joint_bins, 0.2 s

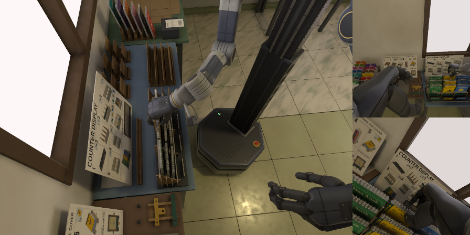R joints -38 28 16 80 -47 -81 56, 566 -106 1039, 13 -10 -99, 78 -61 17, 10, tips 15 29 124, 15 65 125, 7 44 74, -10 41 66, -21 39 59. L joints 59 68 -43 73 94 -91 -4, 532 308 1286, -13 -55 -83, -93 34 -9, 57, tips 15 -11 124, 24 -82 125, 6 -83 125, -10 -40 66, -22 -39 60. Torso joints 769. Base. Camera 768 221 1750, -33 -36 -87, -72 69 -1

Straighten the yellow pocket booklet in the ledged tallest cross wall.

128 125 128 123 128 134 134 26 128 128 128 128 128 128 128 128 128 128 128 128 128 128 128 128 128 128 128 128 128 128 150 128 128 128 128 128 128 128 128 128 128 128 128 128 128 128 128 128 128 128
